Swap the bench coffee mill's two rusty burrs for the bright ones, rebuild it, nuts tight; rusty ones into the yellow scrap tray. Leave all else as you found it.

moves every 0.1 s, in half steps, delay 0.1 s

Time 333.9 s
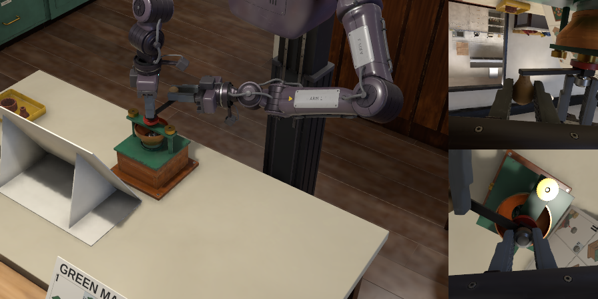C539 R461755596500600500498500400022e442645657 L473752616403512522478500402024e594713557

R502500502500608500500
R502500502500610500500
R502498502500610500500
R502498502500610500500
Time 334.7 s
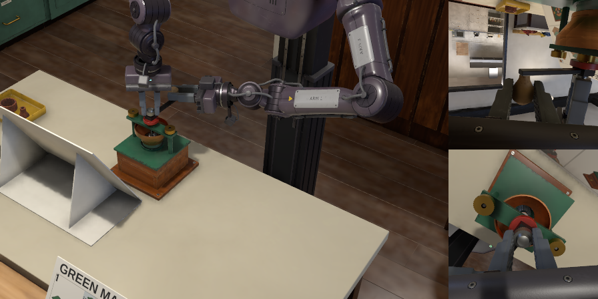C539 R462755596501600500400501505022e436657660 L473752616403512522478500402024e594713557

R502500502500612502500e500504498
R500498502500610502500e500504498
R500498502500610500500e503502494
R500500502500612500500e501504496
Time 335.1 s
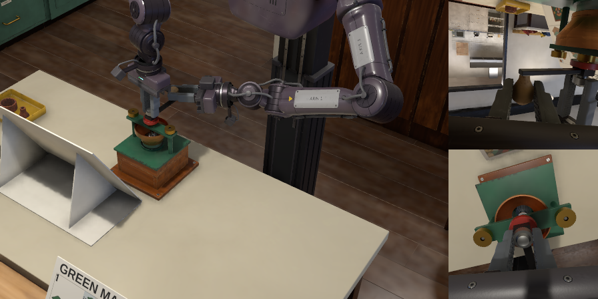C539 R462755596500600500437500578022e435659660 L473752616403512522478500402024e594713557

R500498502500612502500e503500494
R500498502500612502500e503502494
R500498502500610500500e505496495
R500498502500612500500
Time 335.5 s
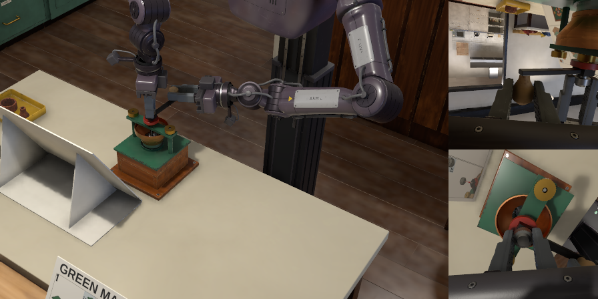C539 R462755596500600500517500599022e435659660 L473752616403512522478500402024e594713557

R500498502500612500500e503498496
R499500504500610500500e503496496
R502500502500612500500e503500494
R502500502502612500500e503504492
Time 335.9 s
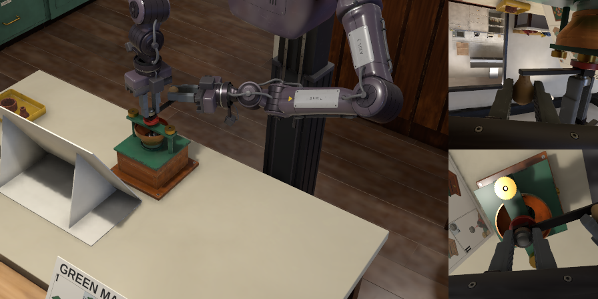C539 R462755596500600500585500553022e435658660 L473752616403512522478500403024e594713557

R500498502502610500500e501506496
R499498504500610500500e503500496
R501498504500612500500
R501498504500604500510e498514498
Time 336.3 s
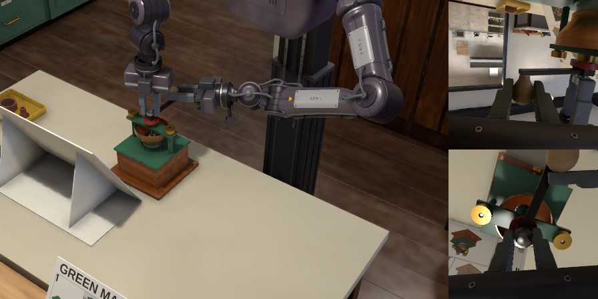C539 R461755596500600500596500472022e435659660 L473752616403512522478500402024e594713557

R502500502500564500500
R500498502500522500500
hold
hold
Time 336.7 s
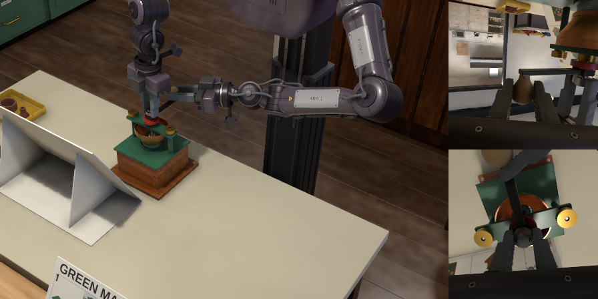C539 R461755596500600500571500429026e434661660 L473752616403512522478500402024e594713557

R502500502500500500500
hold
hold
R502498502
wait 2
R502498502500454500500
R502498502500406500500
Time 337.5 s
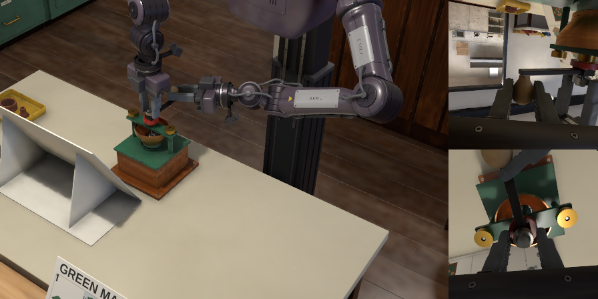C539 R461755596500600500571500429032e434661660 L473752616403512522478500402024e594713557

R502498502500390500500e511474492
R500500502500388502500
R500498502500388502500
R502498502500388500500e511474494
